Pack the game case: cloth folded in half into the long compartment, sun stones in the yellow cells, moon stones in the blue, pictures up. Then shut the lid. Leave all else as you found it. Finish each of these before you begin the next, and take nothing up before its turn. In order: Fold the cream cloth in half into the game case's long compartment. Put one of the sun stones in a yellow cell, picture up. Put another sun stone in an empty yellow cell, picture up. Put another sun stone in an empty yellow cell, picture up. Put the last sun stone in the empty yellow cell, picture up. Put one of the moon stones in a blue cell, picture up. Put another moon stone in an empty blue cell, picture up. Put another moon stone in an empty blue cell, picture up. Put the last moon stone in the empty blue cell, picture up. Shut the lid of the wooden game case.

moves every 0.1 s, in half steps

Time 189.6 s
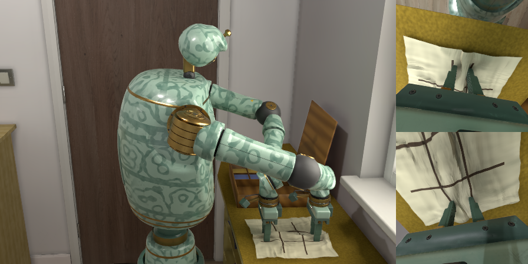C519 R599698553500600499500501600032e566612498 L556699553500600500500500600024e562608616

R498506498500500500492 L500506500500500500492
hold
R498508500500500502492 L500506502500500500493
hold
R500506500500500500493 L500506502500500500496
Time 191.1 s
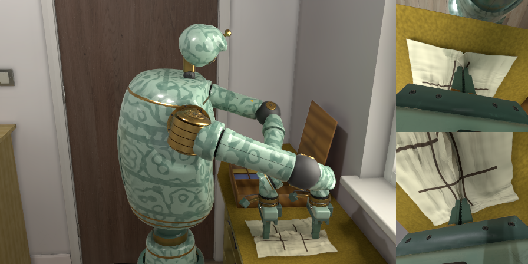C519 R599698553500600499500501600003e566612498 L556699553500600500499500600002e563608616

R500462498 L498458498
R498440500 L496438498
R492428500500498500500 L492430500
R490416500 L486418498500498500500
R488408500500498502500 L482410495
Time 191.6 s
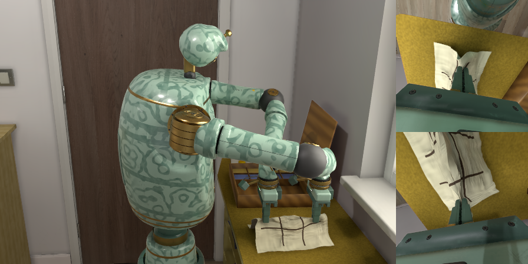C519 R597681554500600500498500600003e568602494 L554680553501600500499500600002e565596618

R488414496500498502500 L482418495500498502500
R490428496 L484434497500498502500
R494456494 L490462498
R498478494498500500500
L496500498502500500500
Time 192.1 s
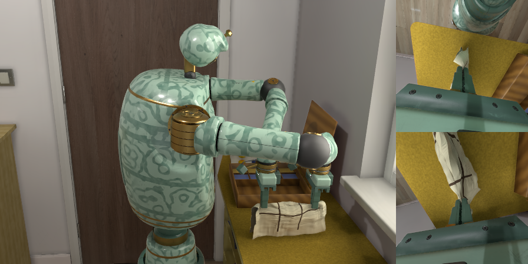C519 R595670554499600500497500600003e568594491 L552669552500600500498500600002e565587619

hold
hold
R500490496
hold
hold
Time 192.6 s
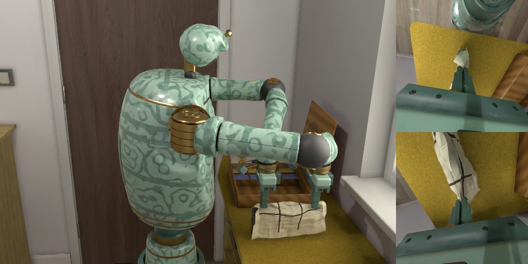C519 R595670554499600500497500600003e568594491 L552669552500600500497500600002e565587619

hold
hold
hold
hold
hold
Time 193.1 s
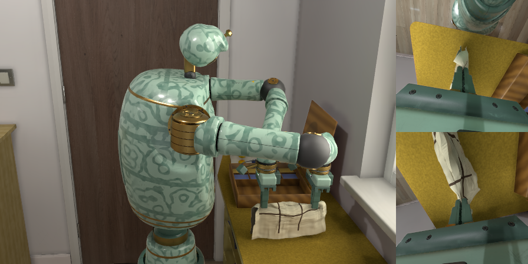C519 R595670554499600500497500600003e568594491 L552669552500600500497500600002e565587619

hold
hold
hold
hold
hold
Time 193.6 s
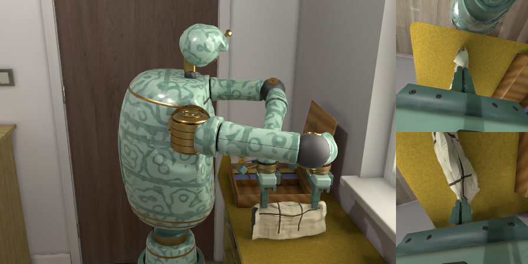C519 R595670554499600500497500600003e568594491 L552669552500600500497500600002e565587619

hold
hold
hold
hold
hold
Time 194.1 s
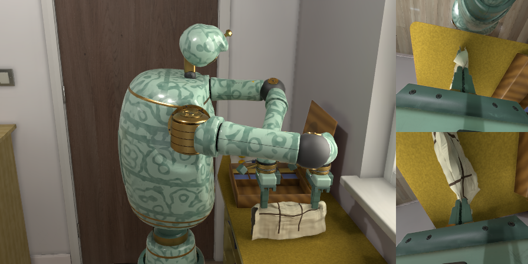C519 R595670554499600500497500600003e568594491 L552669552500600500497500600002e565587619

hold
hold
hold
hold
hold
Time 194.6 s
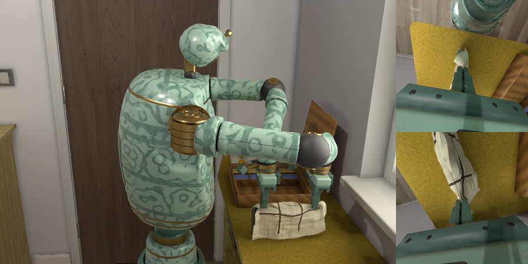C519 R595670554499600500497500600003e568594491 L552669552500600500497500600002e565587619

R490496496 L486504498
R480504493 L474508497
R476506493 L470512497
R478506495 L474512495
R488502496 L482506497
